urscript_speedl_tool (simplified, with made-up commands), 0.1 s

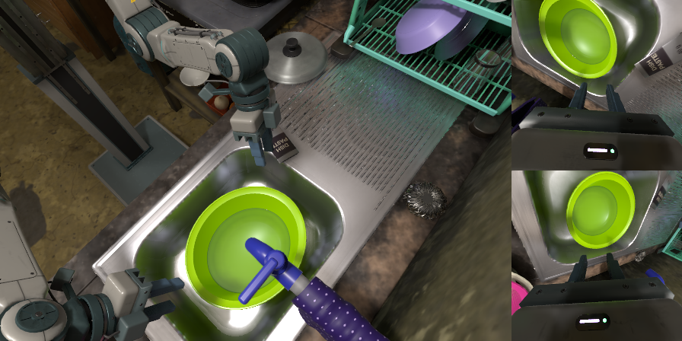R -191 538 21, 49 83 26, 42 -48 77, 36. L -26 539 295, 12 92 -37, 36 31 88, 36. Camera 1593, -7 90 43, 100 8 0

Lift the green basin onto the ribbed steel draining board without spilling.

right: speedl(in_tool([0.025, -0.043, 0.070, 0.00, 0.00, 0.00]), a=5)
right: rq_move(171)
left: speedl(in_tool([0.017, 0.028, 0.080, 0.00, 0.00, 0.00]), a=5)
left: rq_move(172)
